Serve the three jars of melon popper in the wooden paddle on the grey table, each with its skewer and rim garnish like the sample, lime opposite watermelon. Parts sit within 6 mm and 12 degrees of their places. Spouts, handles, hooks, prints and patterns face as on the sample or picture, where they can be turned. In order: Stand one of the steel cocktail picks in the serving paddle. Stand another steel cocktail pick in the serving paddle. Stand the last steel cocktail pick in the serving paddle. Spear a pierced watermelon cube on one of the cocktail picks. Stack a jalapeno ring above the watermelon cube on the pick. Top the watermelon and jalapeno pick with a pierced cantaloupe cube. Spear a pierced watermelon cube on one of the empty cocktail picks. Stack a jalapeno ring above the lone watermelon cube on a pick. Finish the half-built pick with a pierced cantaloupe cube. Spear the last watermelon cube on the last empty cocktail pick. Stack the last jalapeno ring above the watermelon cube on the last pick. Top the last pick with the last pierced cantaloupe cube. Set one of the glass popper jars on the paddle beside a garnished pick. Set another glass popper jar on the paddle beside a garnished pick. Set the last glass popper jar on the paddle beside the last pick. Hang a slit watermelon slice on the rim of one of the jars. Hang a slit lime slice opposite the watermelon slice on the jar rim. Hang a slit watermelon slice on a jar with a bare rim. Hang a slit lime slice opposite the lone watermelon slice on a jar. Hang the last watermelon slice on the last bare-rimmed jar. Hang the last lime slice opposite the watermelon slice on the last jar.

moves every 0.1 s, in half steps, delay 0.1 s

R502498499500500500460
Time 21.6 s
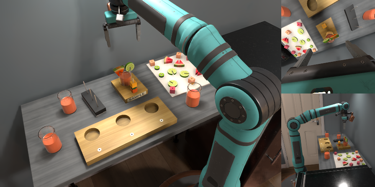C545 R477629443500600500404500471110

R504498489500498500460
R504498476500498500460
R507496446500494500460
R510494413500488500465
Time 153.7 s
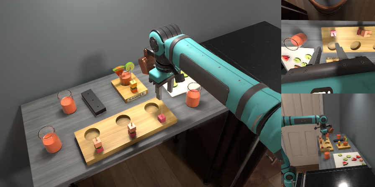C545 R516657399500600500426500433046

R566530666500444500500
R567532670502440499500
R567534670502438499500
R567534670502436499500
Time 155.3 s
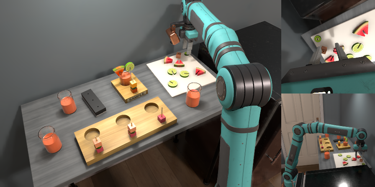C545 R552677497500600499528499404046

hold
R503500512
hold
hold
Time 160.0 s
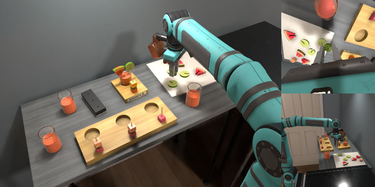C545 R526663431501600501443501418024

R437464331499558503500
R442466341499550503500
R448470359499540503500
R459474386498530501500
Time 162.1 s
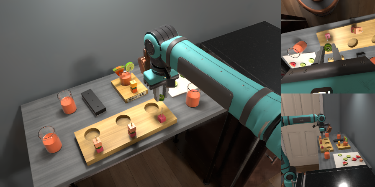C545 R511654390501600500412501452024

R509534487
R506544490499502503500
R504544494
R502540495
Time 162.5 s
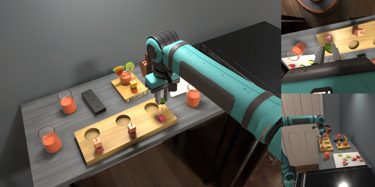C545 R512658388500600500412500452024

R501532497
R501526497
R501518497
hold
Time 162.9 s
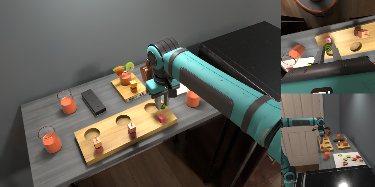C545 R512664388499600500412499452024

hold
hold
hold
R502514499
R500532500
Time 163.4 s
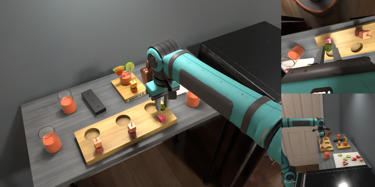C545 R512666388499600500412499452024

R500552500
R499562498500498500500
R501558497
R501546497
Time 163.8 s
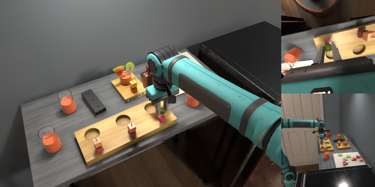C545 R512672388499600500412499452024

R501528497
hold
hold
hold
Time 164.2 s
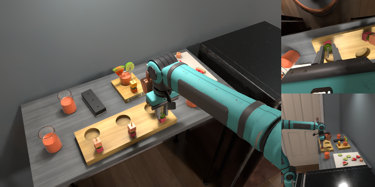C545 R512678388500600499412499452024

R502498499502500499528
hold
hold
hold
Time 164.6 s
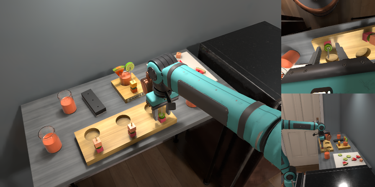C545 R512678388500600500412500452053

R499496498
R499480498
R499460498500498500500
R502424499500490500500
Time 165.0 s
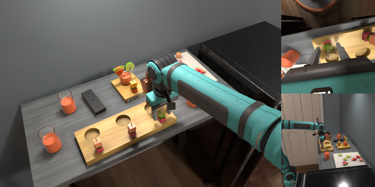C545 R512677388500600500412500452052

R502398499500482500500
R502390499500474500500
R502400504500470500500
R510430526500466500500
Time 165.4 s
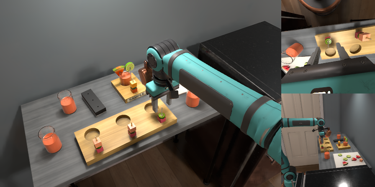C545 R512663388500600500417500444052

R518460556500460500500
R530490596500446500500
R540510631500428500500
R549524654500412500500
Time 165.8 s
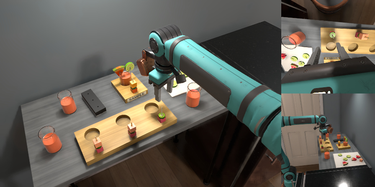C545 R515657397499600500432500427052

R553530667500400500500
R555534671502392499500
R556536675502386499500
R556536675502382499500
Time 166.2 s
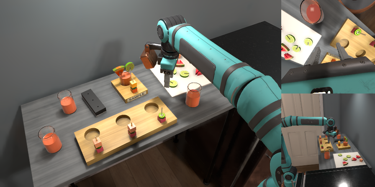C545 R522661422499600499476499403052

R556538675502380499500
R555538676502382499500
R555538676502384499500
R555536676502388499500
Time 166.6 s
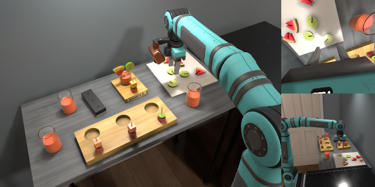C545 R530667448499600499536500407052

R554536674502392499500
R555536671502400499500
R553536667502410499500
R548534652502426499500
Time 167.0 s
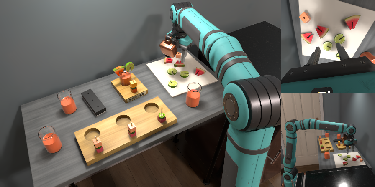C545 R537673475499600499580500440052

R540528631502442499500
R532520600502460499500
R522512569502474499500
R513506541
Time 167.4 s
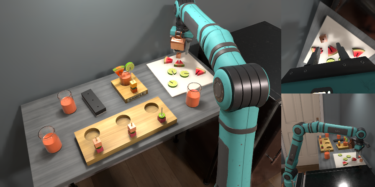C545 R543677495500600499594500466052

hold
hold
R500498500500498500500
hold
hold
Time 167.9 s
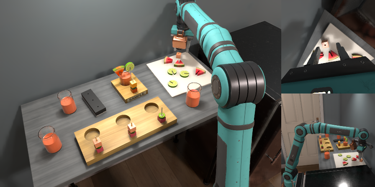C545 R545678499500600500596500470052

hold
R499498498
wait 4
R496508497502502499500
R496520497502504499500
R496530497
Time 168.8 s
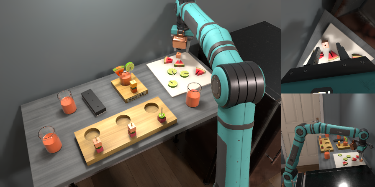C545 R544678499500600500596500471052

R499536498
R499534498
R499528498
R499518498
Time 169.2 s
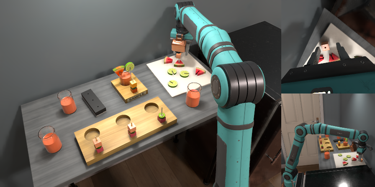C545 R544684499500600500595500469052

hold
hold
hold
hold
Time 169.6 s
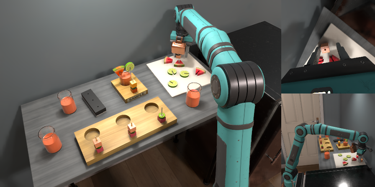C545 R544686499500600500595500469052

R501498497500500500466
hold
hold
hold
hold
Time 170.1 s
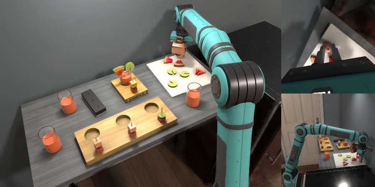C545 R544686499500600500595500469023

hold
R499496498500500500495
hold
R499494498
R497482499
R496468497500502500500
R494450487500506500500
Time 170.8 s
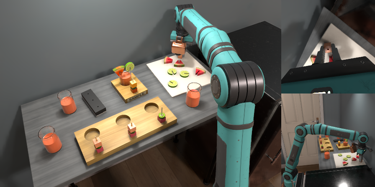C545 R544686499500600500595500469022

R490440469500514500500
R481436436502530499500
R470436399502548499500
R460440369500566500500
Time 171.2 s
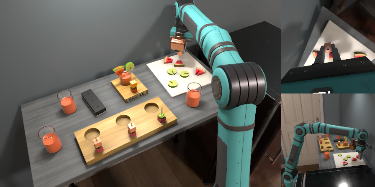C545 R543678496500600500593500464022

R453446350500580500500
R450454340498594501500
R449460336498602501500
R450462333500612500500
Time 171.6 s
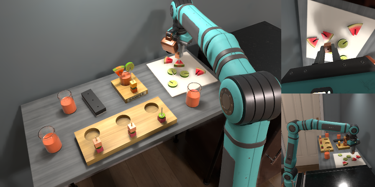C545 R537670475501600500573500432022

R450464333500616500500
R451464333501620502500
R450464333501622502500
R451464333499622503500
